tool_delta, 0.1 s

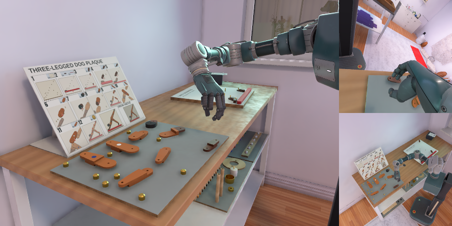R 146 269 824, -1 100 -2, 48 -1 -88, 31, tips 15 24 124, 24 70 125, 6 70 125, -10 40 66, -22 39 59. Base. Camera 368, 0 31 95, 100 0 0

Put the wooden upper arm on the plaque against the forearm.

R480538517500499471501t500500500m500500500r500500499l500500500 B500500500
